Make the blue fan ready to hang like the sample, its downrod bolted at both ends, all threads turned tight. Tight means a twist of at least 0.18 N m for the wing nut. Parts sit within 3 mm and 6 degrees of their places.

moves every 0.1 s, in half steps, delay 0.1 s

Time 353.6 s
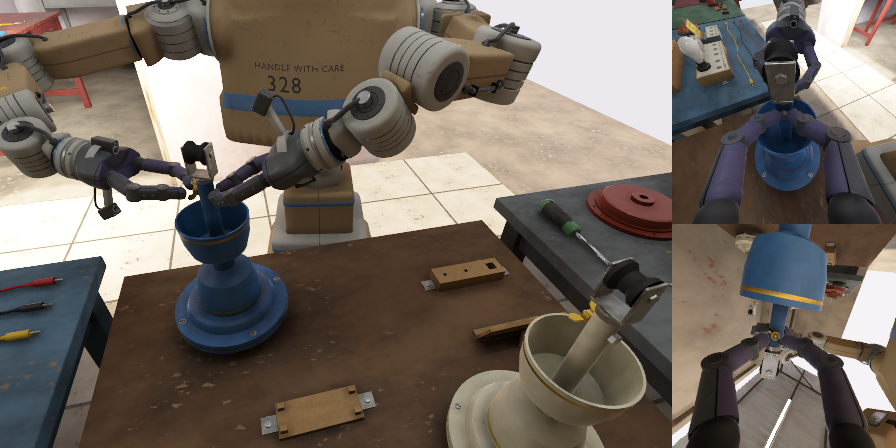C538 R448570362597514481517515597013t500475646i500504644e354549429 L462569357414549513515501599005t500511646i500489646e558537392

R507492500591512483500
R502492499614516478500e501496497
R502492499615518477500
R502492496617518479500t500501501
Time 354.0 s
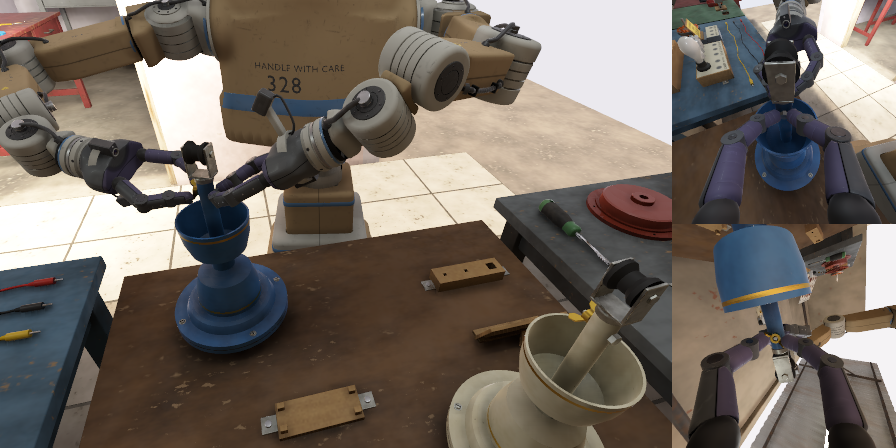C538 R450569362597514481523464590014t500474646i500505644e355550428 L462569357414549513515501599005t500511646i500489646e558537392

R501494494615516477500t500502501
R500496493615516477500t500503501
R500498493615516477500t500503500i500499501
R500500493614516478500t500503499
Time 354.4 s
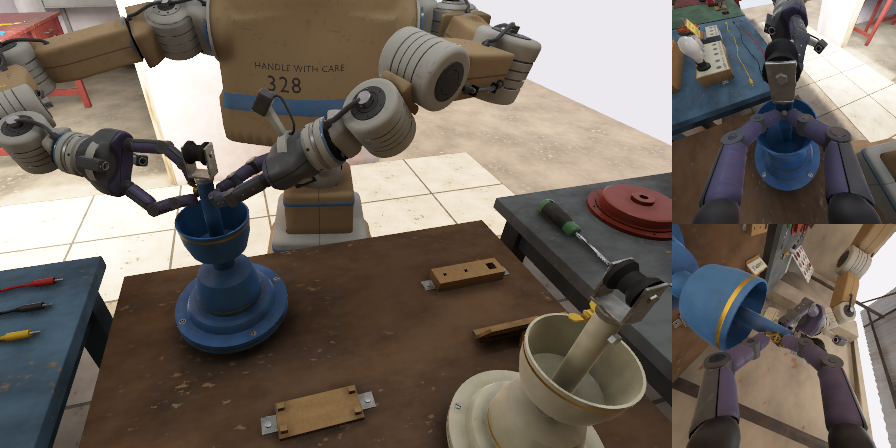C538 R450567360597514480519405526013t500475647i500505644e355551427 L462569357414549513515500599005t500511646i500489646e558537392

R499504491615516477500
R500506493615516477500e505504492
R498506494614516478500
R500508496618518477500
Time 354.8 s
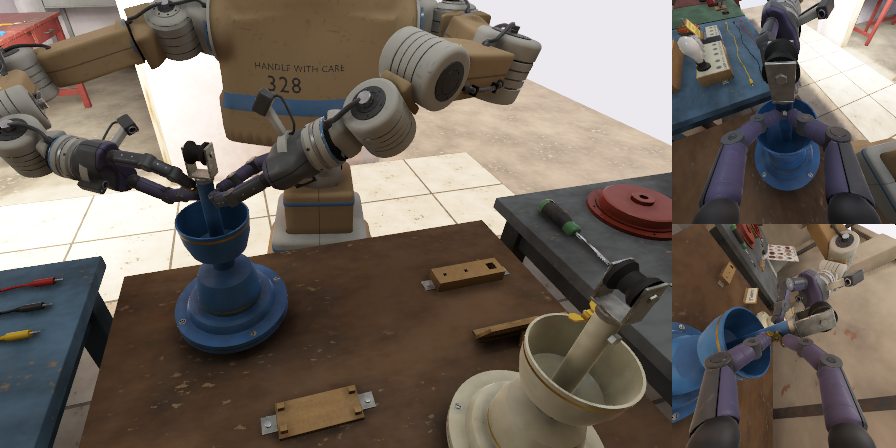C538 R450568358597514481501417445012t500477646i500505646e356553426 L462569357414549513515501599005t500511646i500489646e558537392

R499510498614518478500
R500510500614516478500
R498510501609516478500
R497508502565510487500
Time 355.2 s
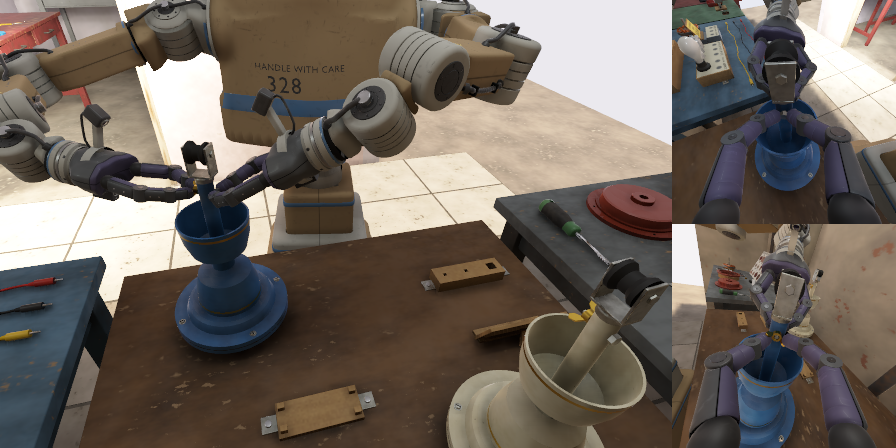C538 R449569357597514481482490402012t500477646i500505646e357556425 L462569357414549513515501599005t500511646i500489646e558537392

R495502503517502497500
R490496504456494509500
R487492506409488517500
R486492509389484523500t500497500i500499498e489476509
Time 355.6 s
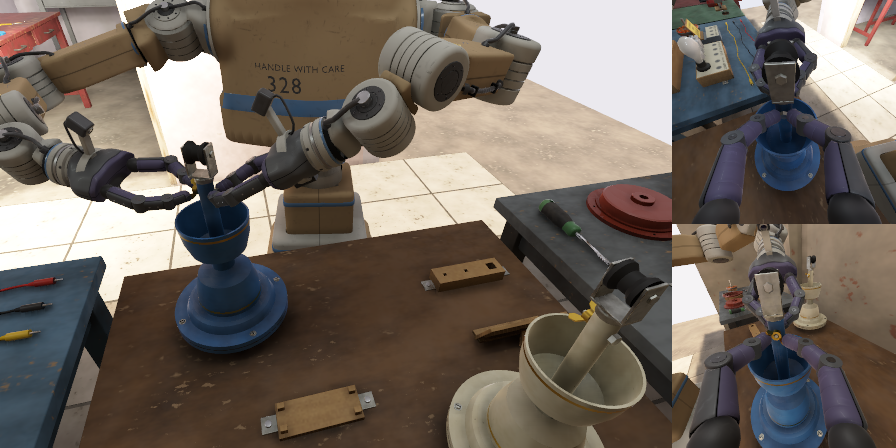C538 R448570357597514481480506402011t500477646i500505646e357557426 L462569357414549513515501599005t500511646i500489646e558537392

R489492509385484523500t500497500e489474509
R495492508385484523500
R501494509382482523500i500501500
R505496511385482523500
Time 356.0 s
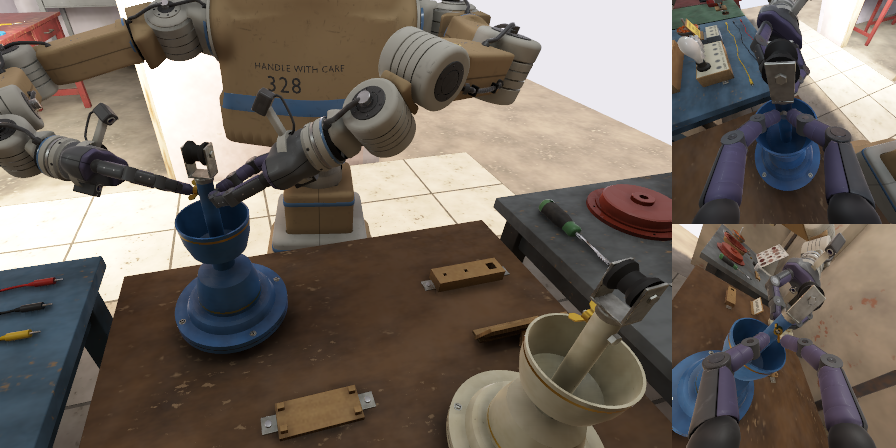C538 R445568359597514480496428430012t500475646i500504644e355552428 L462569357414549513515501599005t500511646i500489646e558537392

R503500512386484522500
R503500512385484523500
R503502512385484523500
R502504511383482524500
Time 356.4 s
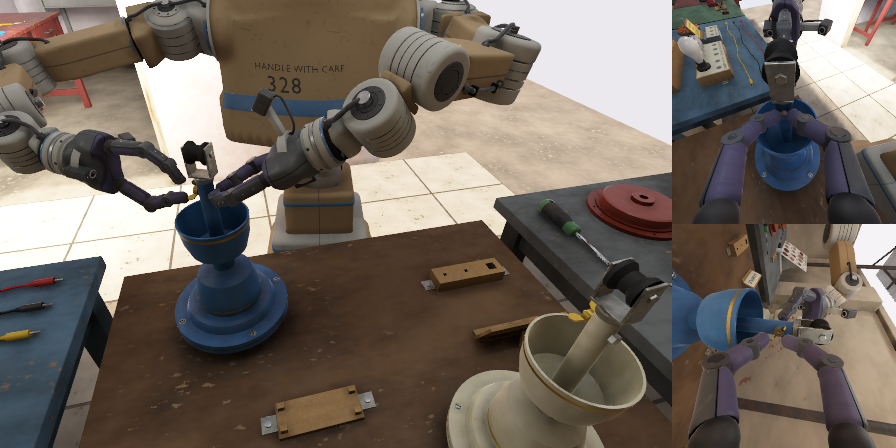C538 R446567361597514480516402509013t500475646i500504644e354551429 L462569357414549513515501599005t500511646i500489646e558537392

R501508509386484522500
R501510509385484523500e497488502
R503510508385484523500
R507508503385482523500
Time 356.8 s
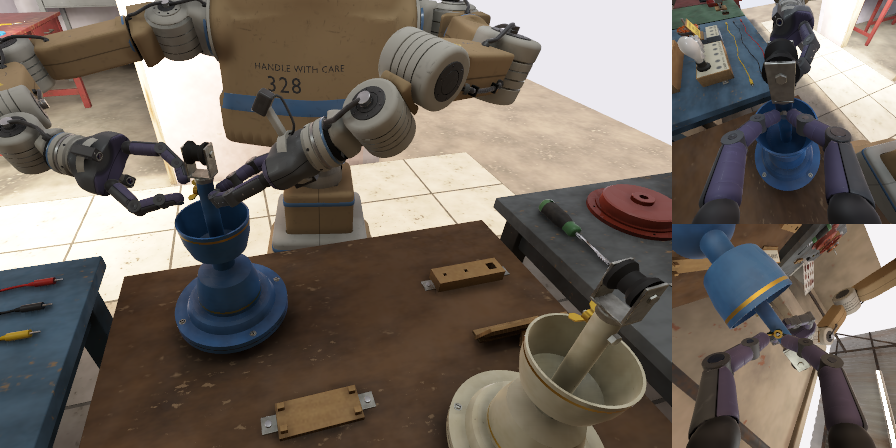C538 R446568362597514480524448582013t500475646i500504644e353549430 L462569357414549513515501599005t500511646i500489646e558537392

R510510501393484522500
R517508501433490514500
R522502501483498503500
R516496499544508491500
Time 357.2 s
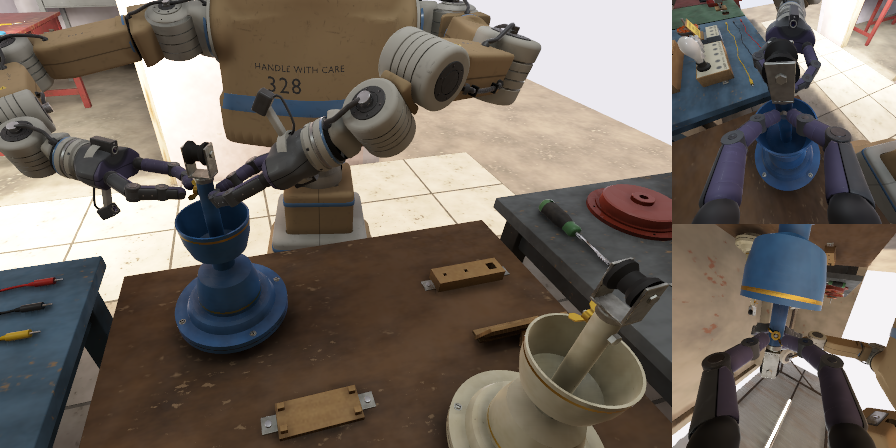C538 R447570362597514481517515597013t500475646i500504644e354549429 L462569357414549513515501599005t500511646i500489646e558537392

R509494499591514483500
R504492500609516478500
R501492497614516478500
R500494496617516476500t500501500e502500496
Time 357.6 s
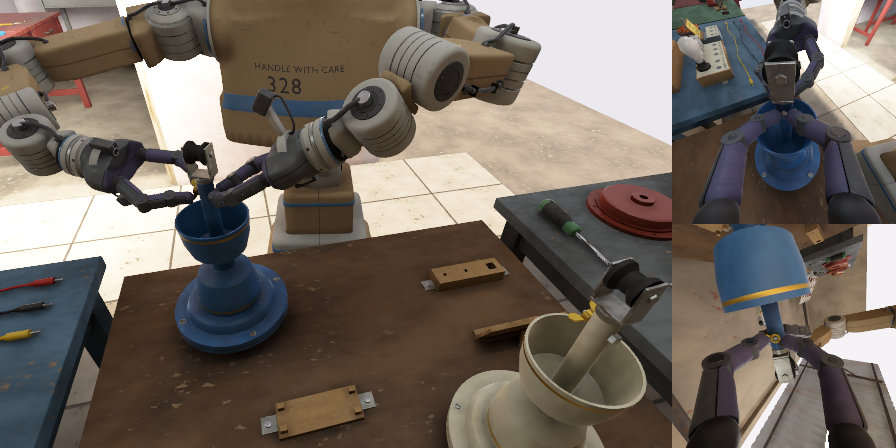C538 R450569362597514480523464590014t500475646i500505644e355550428 L462569357414549513515501599005t500511646i500489646e558537392

R501494494614516478500i500499501 L499502503
R500496493614516478500t500502500
R500498493618518477500i500498500
R500502493618518477500t500503499
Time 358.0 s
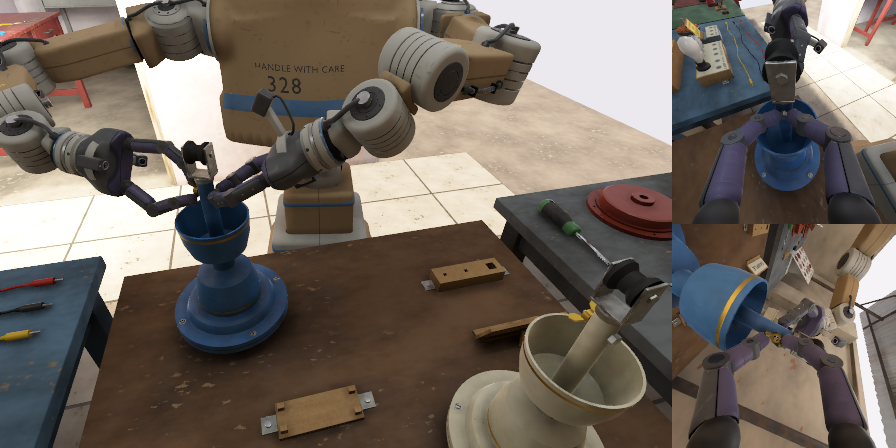C538 R450567360597514481519406528013t500475646i500505645e355551427 L462569357414549513515500599005t500511646i500489646e558537392

R500502493614516478500
R500506493617516476500
R498508494617518476500e504506495
R500508496614518478500
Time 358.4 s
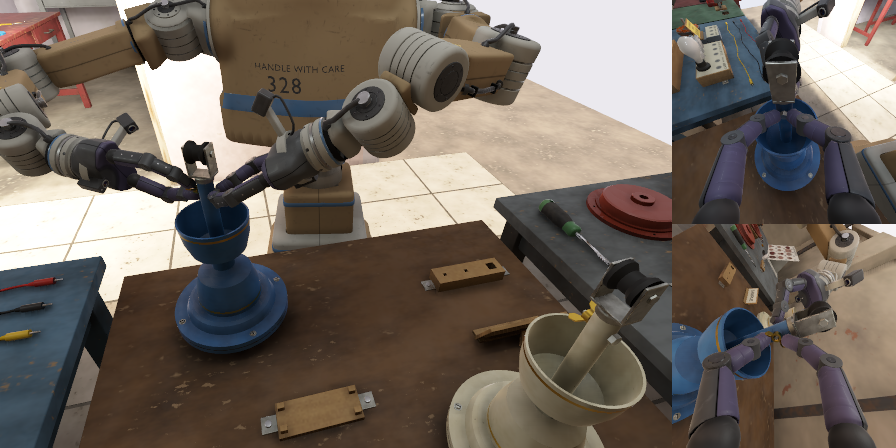C538 R450567358597514481504412453012t500476646i500505645e356554426 L462569357414549513515501599005t500511646i500489646e558537392

R499508498614516478500
R499510498615516477500
R500510500608516479500
R501506502565510487500
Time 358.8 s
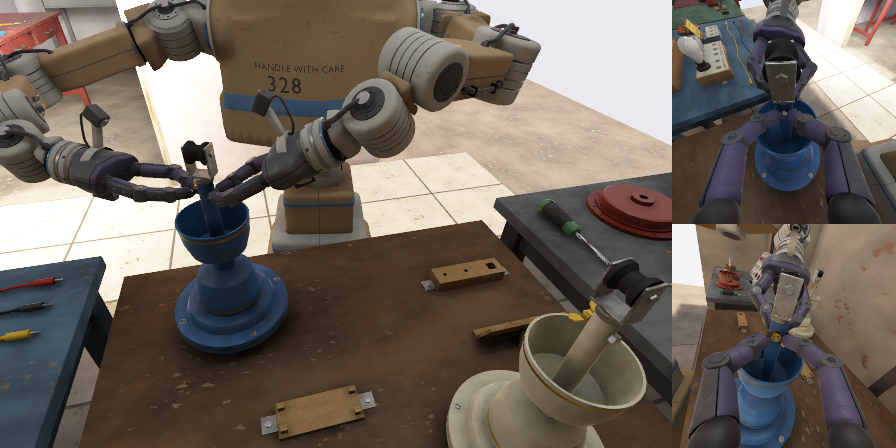C538 R449569357597514481484479403012t500476646i500505645e357556425 L462569357414549513515501599005t500511646i500489646e558537392

hold
hold
R501502502500500500500
hold
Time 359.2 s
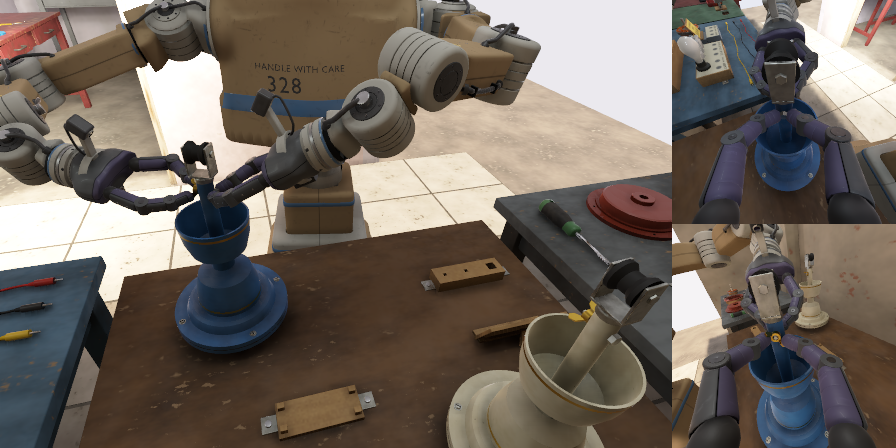C538 R449570357597514481478520404012t500477645i500505645e358558425 L461569357414549513515501599005t500511646i500489646e558537392

R499500503492500503500
R492496505451494509500
R481494507409488517500
R481492507389484523500t500498501i500500499e488474510
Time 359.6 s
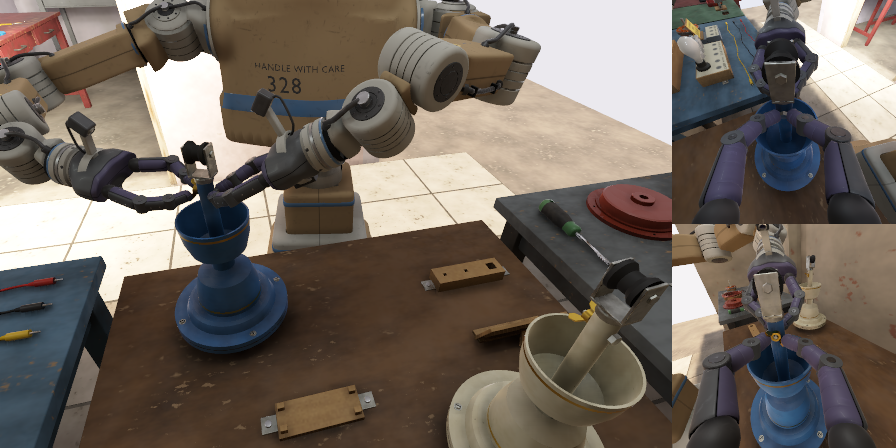C538 R448570357597514481480506402011t500477645i500504645e357557426 L461569357414549513515501599005t500511646i500489646e558537392

R488492507386484522500e490474506
R496494509386484522500
R501496509386484522500t500499500
R502496511383482524500
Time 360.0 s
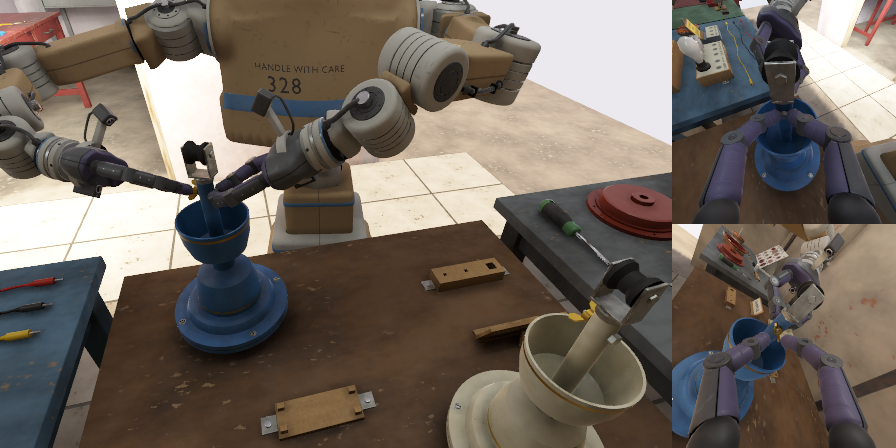C538 R445568358597514480493437423012t500475646i500504644e355552428 L461569357414549513515501599005t500511646i500489646e558537392

R503500512385482523500
R503500512382484523500
R503502512385484523500
R503504512385484523500
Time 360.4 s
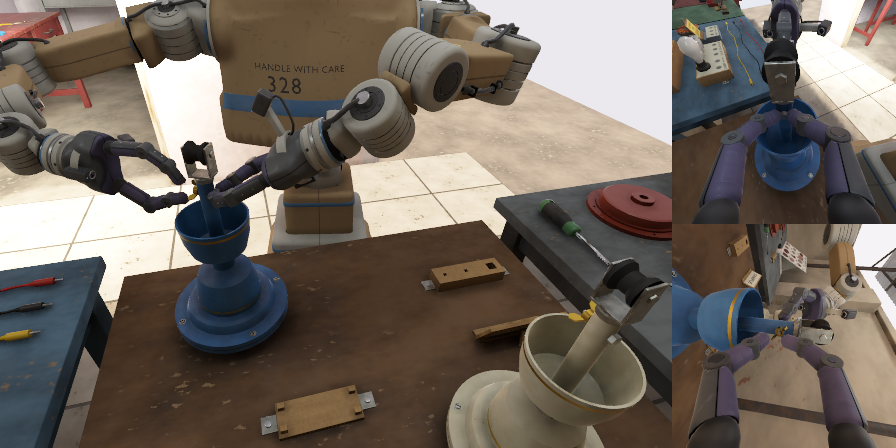C538 R445567361597513480516402510013t500475646i500504644e354551429 L461569357414549513515501599005t500511646i500489646e558537392

R502508511386484522500
R501510509386484522500
R502510506385484523500e499488498
R507510503383482524500
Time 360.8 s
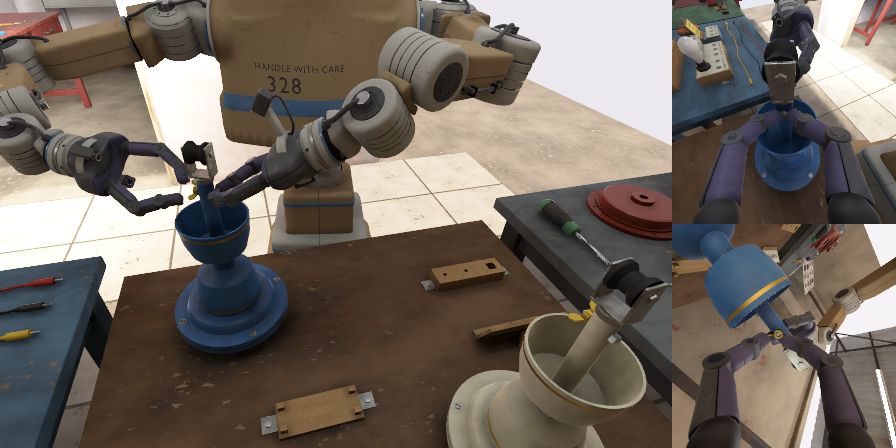C538 R446569362597513480524447581013t500475646i500504644e353550430 L461569357414549513515501599005t500511646i500489646e558537392

R513508501391484522500
R519506500433492514500
R521502499482498505500
R516498499544506491500
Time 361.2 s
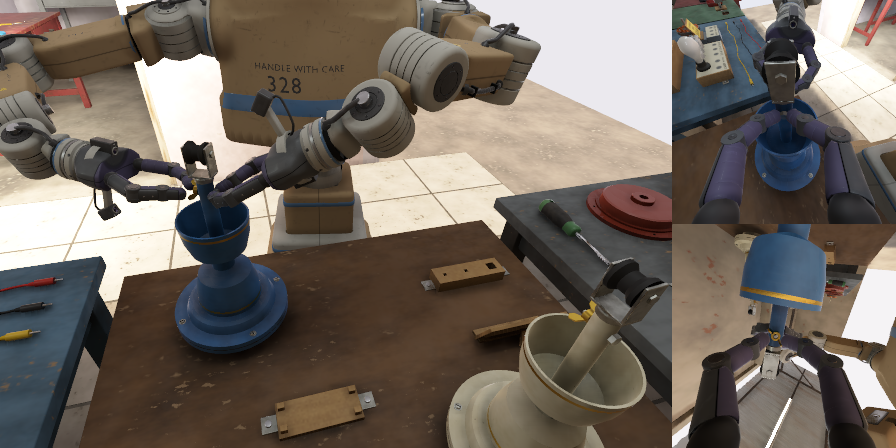C538 R447570362597513481517514598013t500475646i500504644e354549429 L461569357414549513515501599005t500511646i500489646e558537392

R507494500593514482500
R503492501612516479500
R501492497615516477500
R501492494618516477500
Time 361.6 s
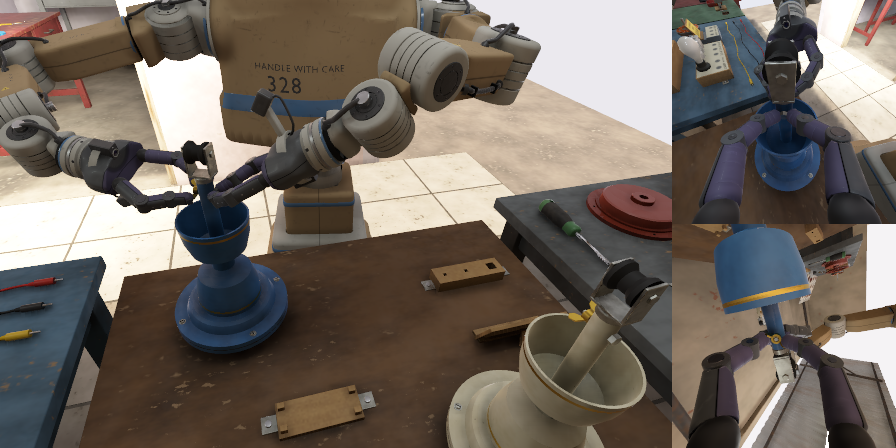C538 R450569362597514481523464590014t500474646i500505644e355550428 L461569357414549513515501599005t500511646i500489646e558537392

R501494494617516479500t500502499
R500498493615516477500i500499501e503498493
R500500493617518476500t500503499
R499500491618518477500i500498500
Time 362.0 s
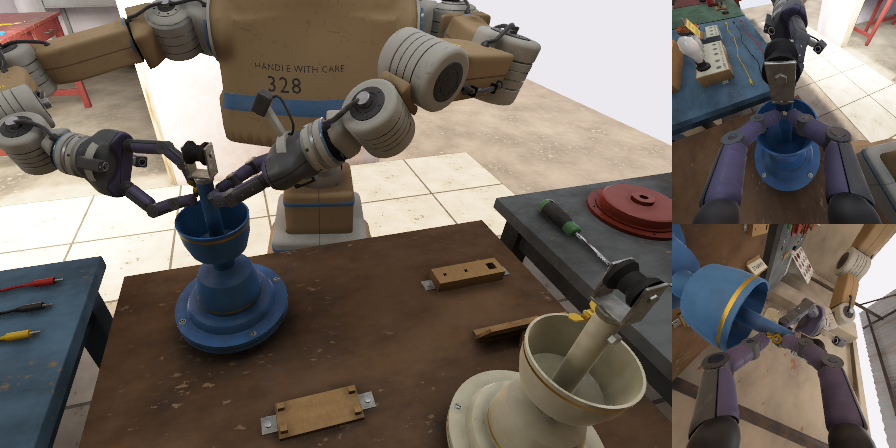C538 R450567360597514481519406528013t500475646i500505644e355551427 L461569357414549513515501599005t500511646i500489646e558537392

R498502494614516478500i500497499
R498506494614516478500
R498508494614516478500
R500508496615516477500
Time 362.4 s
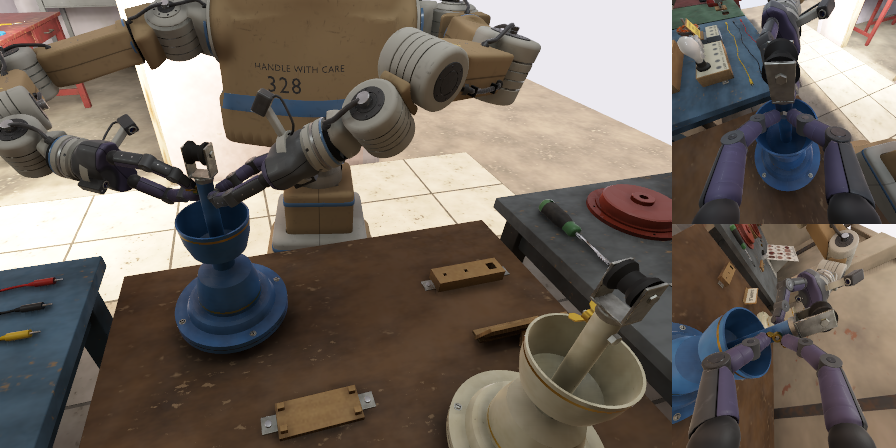C538 R449568358597514481501417444012t500476646i500505645e356553426 L461569357414549513515501599005t500511646i500489646e558537392

R499508498614516478500
R499510498617518479500
R498512501609516478500e503508501
R497508502567510486500
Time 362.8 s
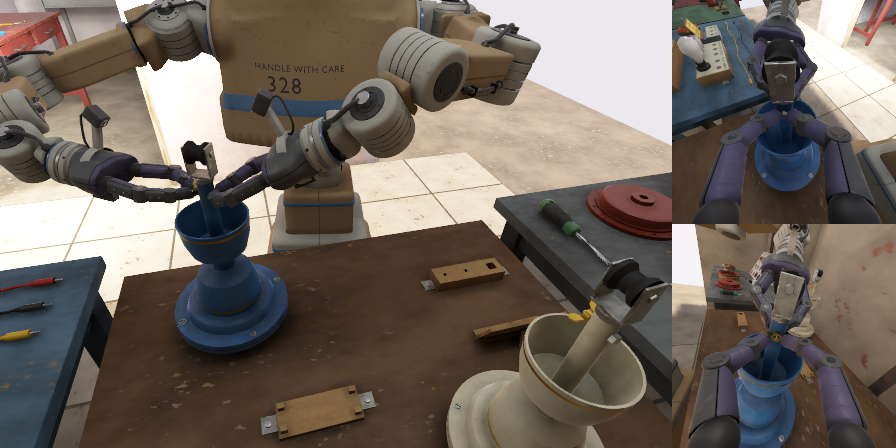C538 R449569357597514481482491402012t500476645i500504645e357557425 L461569357414549513515501599005t500511646i500489646e558537392

R493502504515502498500
R489498505456494509500
R487494506409488517500
R488490507388484521500t500498501i500501500
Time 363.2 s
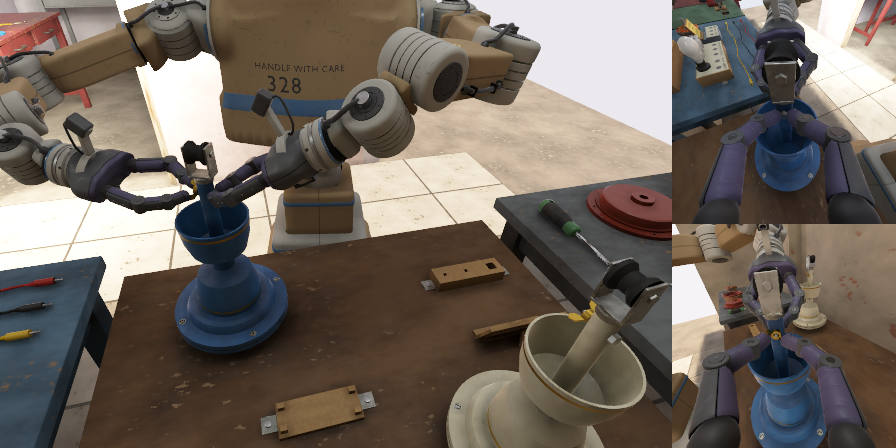C538 R447570357597514481480506402010t500477645i500503645e357556426 L461569357414549513515501599005t500511646i500489646e558537392

R491490508385484523500
R496492509383484524500
R501494509385484523500
R502496511386482522500
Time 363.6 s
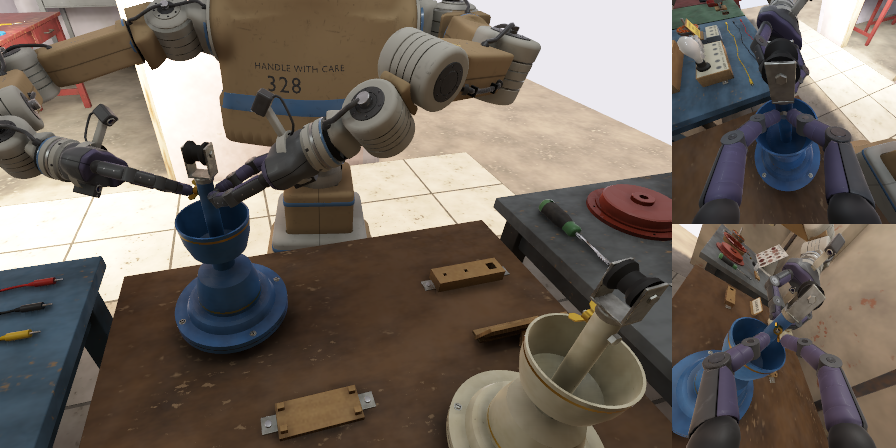C538 R445568359597514480496428431012t500475646i500504645e355553428 L461569357414549513515501599005t500511646i500489646e558537392

R503498512385482523500e495482503
R503502512386484522500
R503502512386484522500
R502504511385484523500
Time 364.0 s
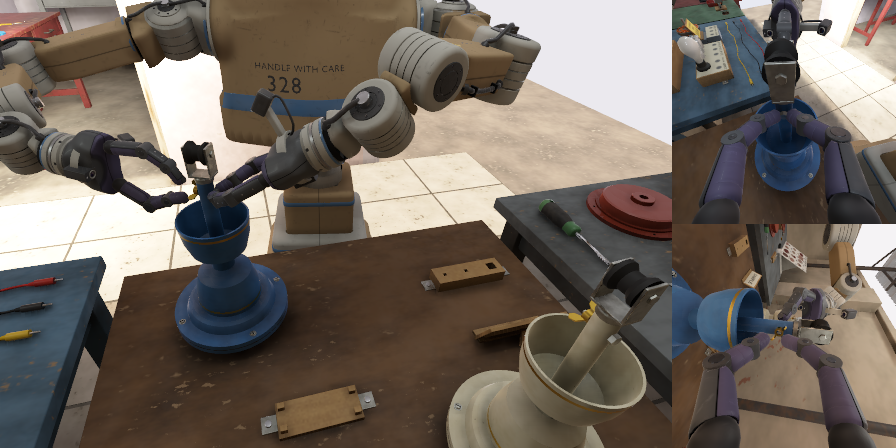C538 R446567361597513481516402509013t500475646i500504645e354551429 L461569357414549513515501599005t500511646i500489646e558537392

R502508511385484523500
R501510509383484524500
R502510506385484523500
R507510503383482524500
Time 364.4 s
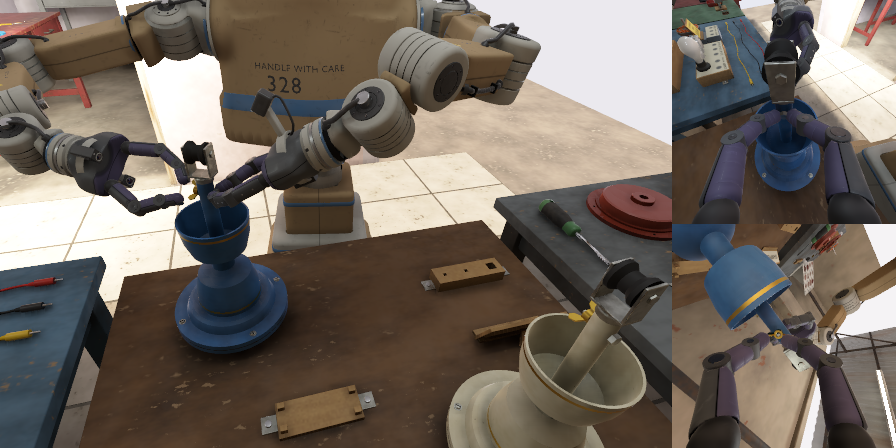C538 R446569362597514481524447581013t500475646i500504645e353550430 L461569357414549513515501599005t500511646i500489646e558537392

R513510501392484521500
R519506500430490513500
R521502499483498503500e507496484
R514498500542506492500
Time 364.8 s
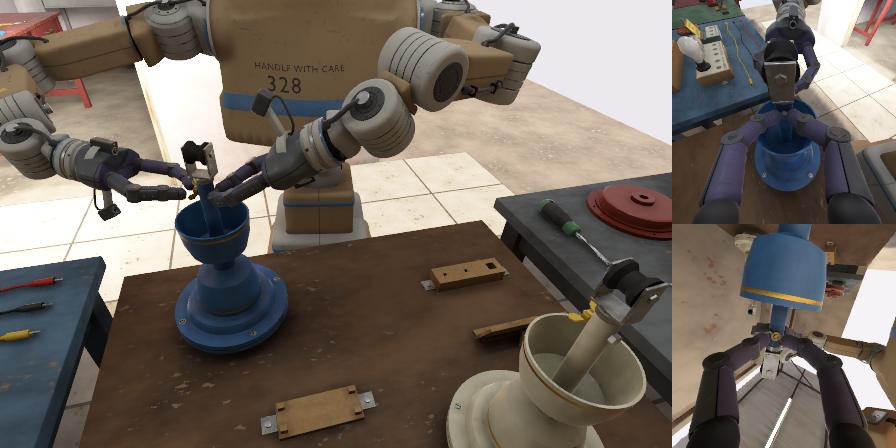C538 R448570362597513481517517597013t500475646i500504645e354550429 L461569357414549513515501599005t500511646i500489646e558537392

R507494500591514483500
R504492500614516478500
R503492498615516477500
R501492494615516477500t500501499i500500499
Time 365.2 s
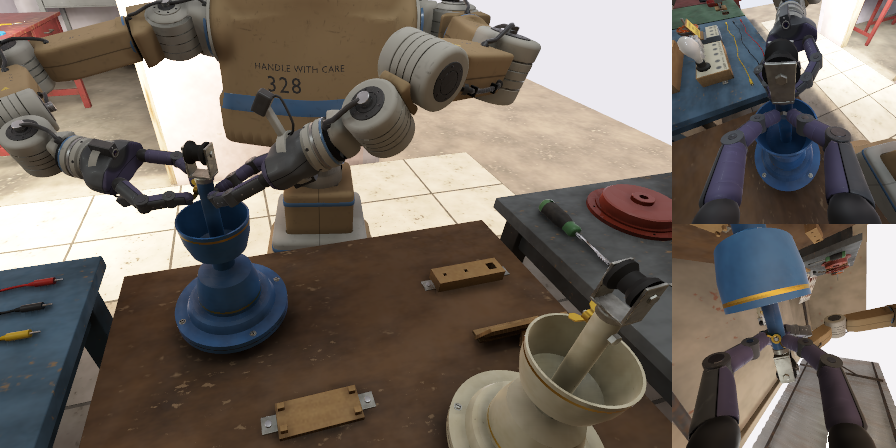C538 R450569362597514481522473594013t500475646i500504645e355551428 L461569357414549513515501599005t500511646i500489646e558537392

R500494496614516478500 L499500503
R498498494614516478500
R500500493614516478500t500502499i500499499e505502492
R499500491615516477500
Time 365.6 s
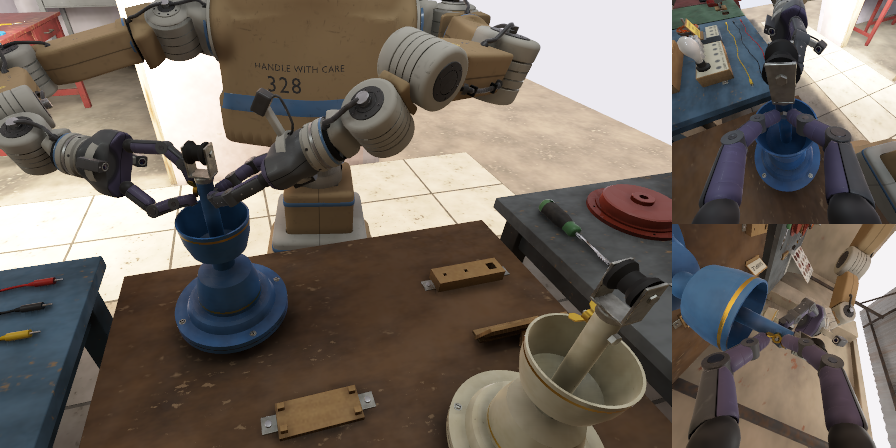C538 R450567360597513481518405527013t500475646i500505644e355552427 L461569357414549513515501599005t500511646i500489646e558537392

R499502491617516479500
R498506494617516479500
R498506494614518478500
R500508496615518477500e503508498
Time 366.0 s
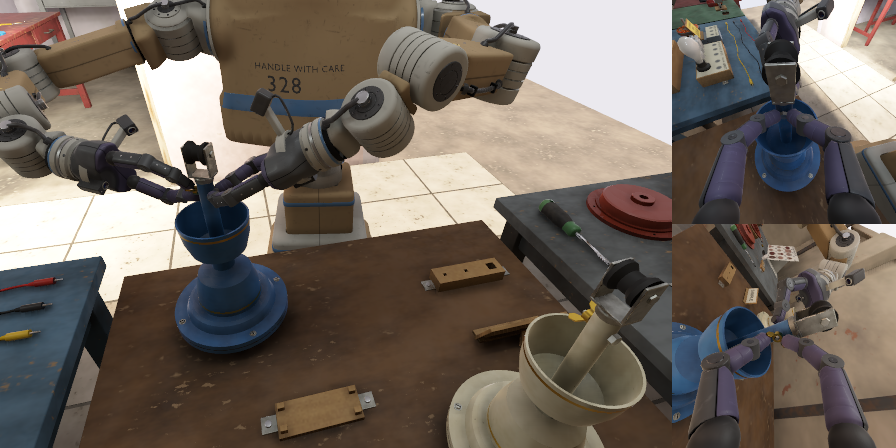C538 R449568358597514481501417444013t500476645i500505644e357554426 L461569357414549513515501599005t500511646i500489646e558537392

R499510498615518477500
R499510498615516477500
R498510501609516478500
R501506502568510488500
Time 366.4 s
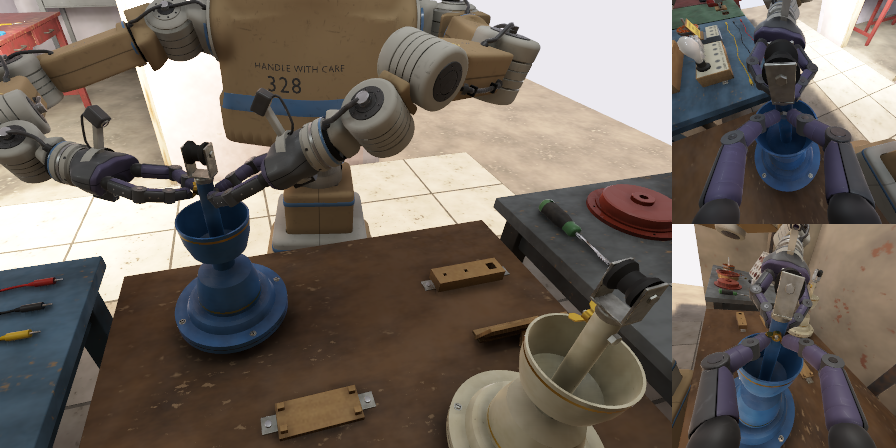C538 R449570357597514481482490402013t500476645i500505644e357557425 L461569357414549513515501599005t500511646i500489646e558537392

hold
R501502502504500500500
hold
hold
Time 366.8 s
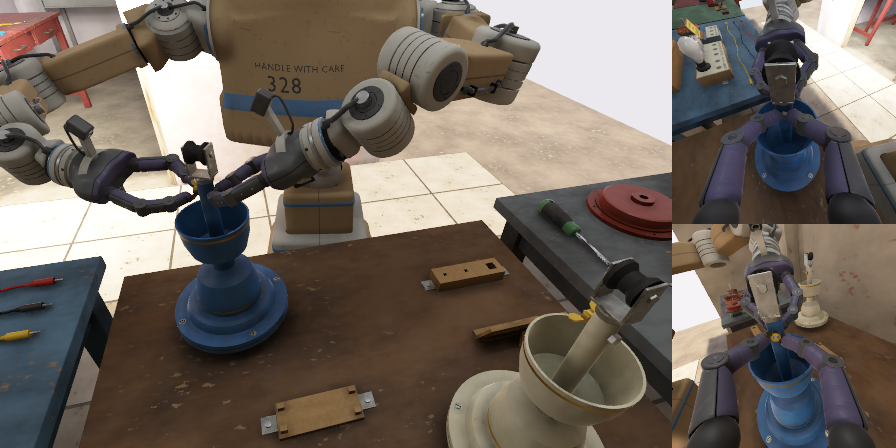C538 R449570357597514481478521405013t500476645i500505644e358558425 L461569357414549513515501599005t500511646i500489646e558537392

R492496505451494509500t500499502i500499501 Li500517492
R481492507403486519500t500498502 Lt500489496i500519491
R481490507385484520500
R488492507383484521500e490476506 Li500518491
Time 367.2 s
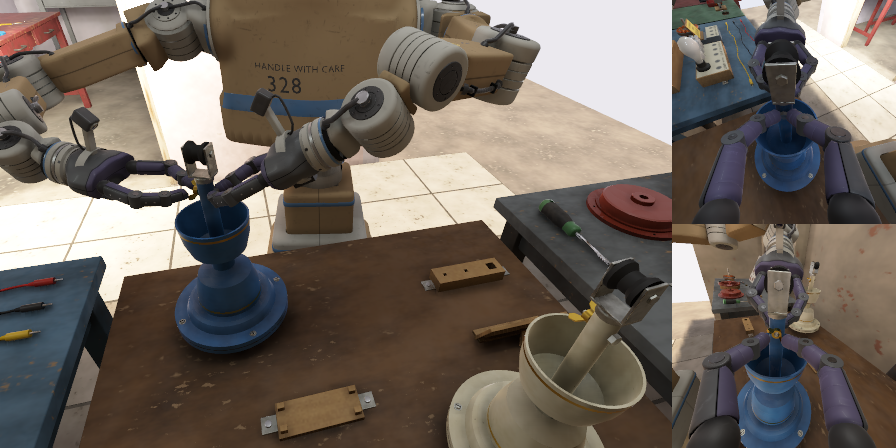C538 R447569358597514481483486403013t500475647i500504644e357556427 L461569357414549513515501599005t500511646i500489646e558537392

R496492509383482524500t500501499 Lt500489495
R501494509385482523500
R502496511383482521500
R503498512383484521500
